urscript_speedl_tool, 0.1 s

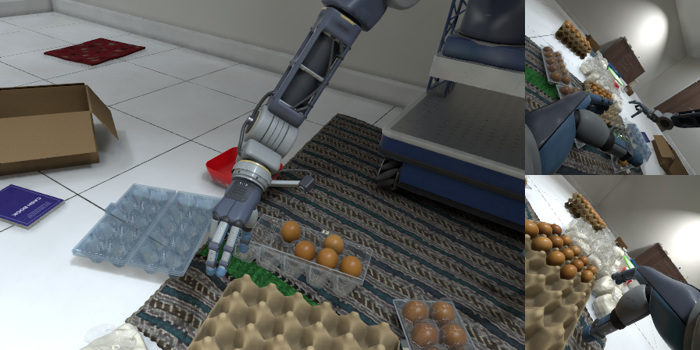R -18 437 470, -13 94 -32, -37 -34 -86, 81, tips 12 -11 103, 20 89 104, 6 90 105, -8 34 55. L 463 367 511, -87 -13 47, 48 -18 86, 81, tips 13 10 103, 18 -89 104, 3 -89 105, -11 -90 102. Camera 592, 4 52 85, 100 -7 0

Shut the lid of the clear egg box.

speedl(in_tool([0.002, -0.065, 0.120, 0.00, 0.00, 0.00]), a=5) # right
rq_move(1) # right
set_thumb([0.000, 0.000, 0.000]) # right
set_index([0.000, 0.000, 0.000]) # right
set_middle([0.000, 0.000, 0.000]) # right
set_ring([0.000, 0.000, 0.000]) # right
speedl(in_tool([0.000, 0.000, 0.000, 0.00, 0.00, 0.00]), a=5) # left
rq_move(0) # left
set_thumb([0.000, 0.000, 0.000]) # left
set_index([0.000, 0.000, 0.000]) # left
set_middle([0.000, 0.000, 0.000]) # left
set_ring([0.000, 0.000, 0.000]) # left
